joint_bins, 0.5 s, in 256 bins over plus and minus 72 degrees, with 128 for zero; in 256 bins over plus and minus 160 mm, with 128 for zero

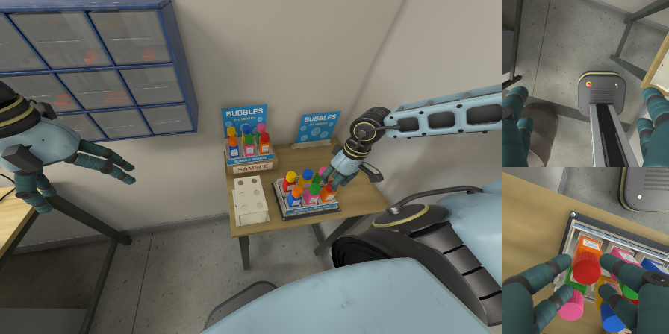R joints 19 132 -44 134 -71 52 101, 282 -429 131, 0 -2 -100, -5 100 -2, 27, tips 19 -21 132, 19 22 131, -19 22 131, -19 -21 131. L joints 119 44 -94 105 -66 100 -27, 423 153 316, 0 0 -100, 0 -100 0, 112, tips 19 66 131, 19 -66 131, -19 -66 131, -19 66 131. Torso joints 660. Base. Camera 122 -37 577, 58 -30 -76, -46 -89 0

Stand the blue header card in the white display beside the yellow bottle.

121 108 147 93 125 142 87 60 128 128 128 128 128 128 128 128 128 128 128 128 128 128 128 128 128 128 128 255 128 128 128 128 128 128 128 128 128 128 128 128 128 128 128 128
